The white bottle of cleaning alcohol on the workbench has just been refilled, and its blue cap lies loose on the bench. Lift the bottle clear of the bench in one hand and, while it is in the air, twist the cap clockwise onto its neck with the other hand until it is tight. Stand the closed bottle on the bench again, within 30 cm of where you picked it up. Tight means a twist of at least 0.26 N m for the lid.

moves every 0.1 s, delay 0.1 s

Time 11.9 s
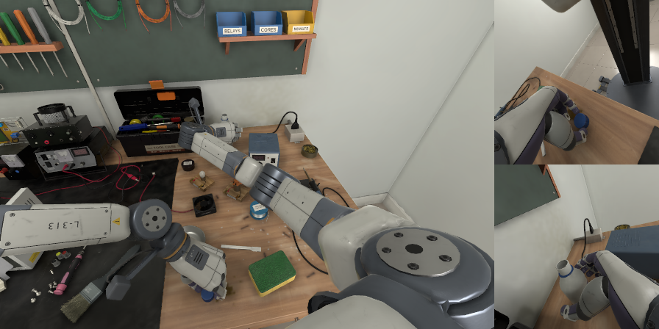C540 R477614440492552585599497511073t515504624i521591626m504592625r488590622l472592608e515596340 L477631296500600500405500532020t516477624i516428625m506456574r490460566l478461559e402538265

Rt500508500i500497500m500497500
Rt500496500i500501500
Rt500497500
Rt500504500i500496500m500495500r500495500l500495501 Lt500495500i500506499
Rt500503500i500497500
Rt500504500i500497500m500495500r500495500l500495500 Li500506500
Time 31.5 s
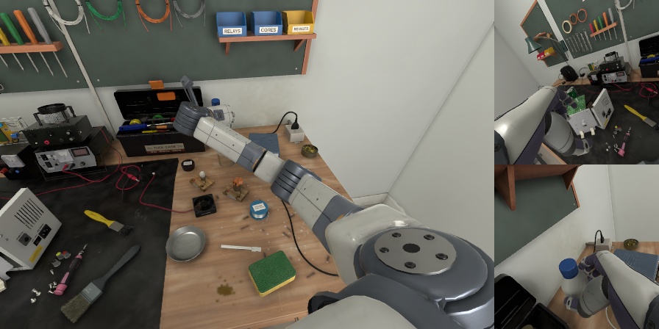C540 R473595430476556579595496531041t515518624i521573625m504574625r487571621l473570609e528595343 L395564281486591538578534447043t515493624i515414626m507457574r490460566l479461560e370533182

R508529524500513500500
R506530516500509500500
R503527511500506500500
R502523506500504500500
R501518502
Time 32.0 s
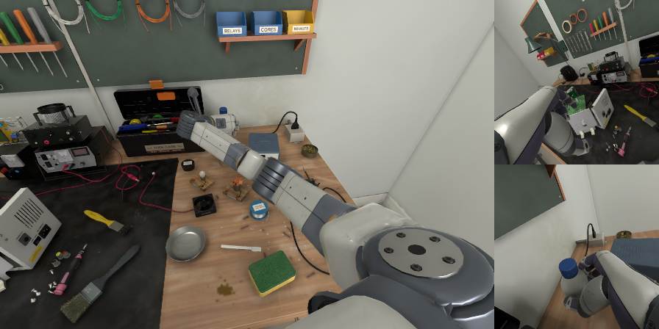C540 R477610440492557582599496513041t516518624i521573625m504574625r487571621l473570609e515593342 L395563281486591538578534447043t516493624i515414626m507457574r490460566l479461560e370534182

R500513500
R500510500
R500506500
hold
R499501499
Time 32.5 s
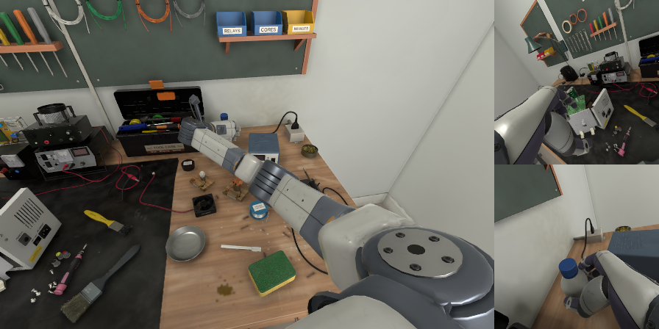C540 R477614440492556582599496512041t516518624i521573625m504574625r487571621l473570609e515594341 L395563281486591538578534447043t515493624i515414626m507457574r490460566l479461560e370534182

hold
R500501500
hold
hold
Rt501527494i499487497m501491498r501497499
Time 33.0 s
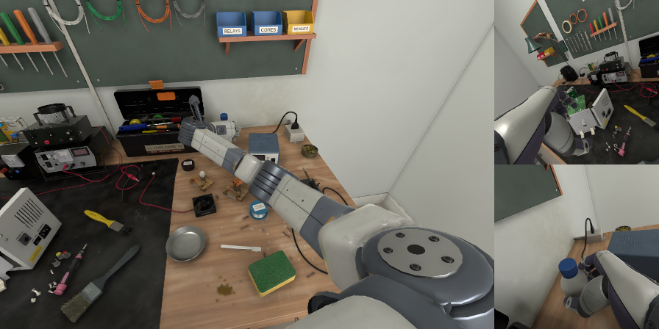C540 R477614440492556582599496512041t516518624i521573625m504574625r487571621l473570609e514594341 L395563281486591538578534447043t515493624i515414626m507457574r490460566l479461560e370534183

Rt500505500i500498500m500498500r500499500
Rt500498500i500502500m500502500r500502500l500502500
Rt500497500i500504500m500504500r500504500l500504500
Rt499493499i500507500m500508500r500508500l500512500
Rt499487499i499516500m500516500r500515500l500516500
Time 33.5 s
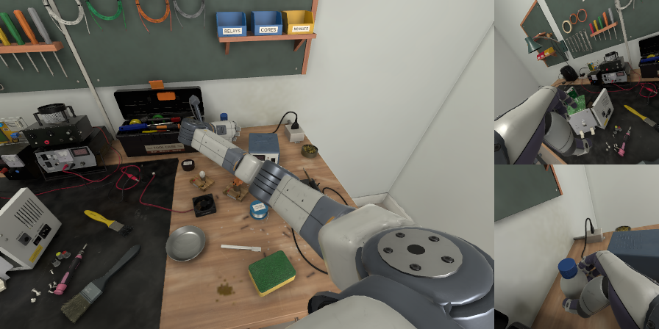C540 R477614440492557582599496512049t516514625i522576626m504578625r488574621l472573609e515594341 L395563281486591538578534447043t515493624i515414626m507457574r490460566l479461560e370534183

Rt499491500i499511500m500510500
Rt499497500m500504500r500508500
R500499499t500497500i500504500m500503500r500507500l500507498
R500497497i500504500
R501495494l500505498
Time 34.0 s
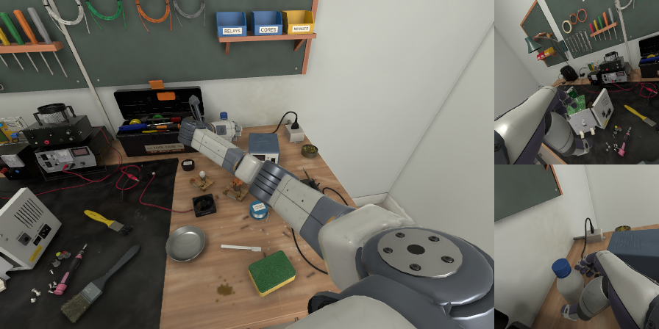C540 R477614440492556582599496512073t515503624i521591626m504590626r488590621l472591608e515594341 L395563281486591538578534447043t515493624i515414626m507457574r490460566l479461560e370534182

R502491490t500499500l500501500
R502486485l500501500
R502481479
R502477475e517504502
R503474472
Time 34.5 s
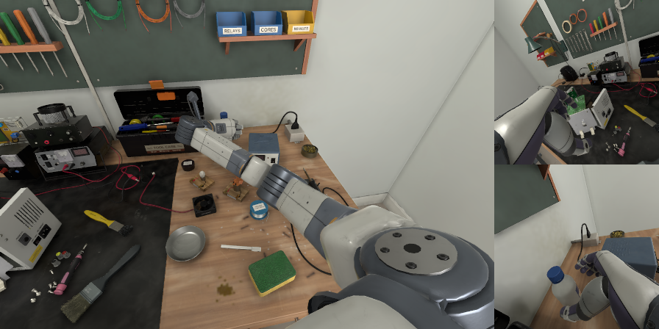C540 R478606431492556582599496513076t515501624i521592626m504592626r488592621l472594607e521597341 L395563281486591538578534447043t515493624i515414626m507457574r490460566l479461560e370534182

R503471471
R503469470
R503468472
R502470476
R501474481e499499500
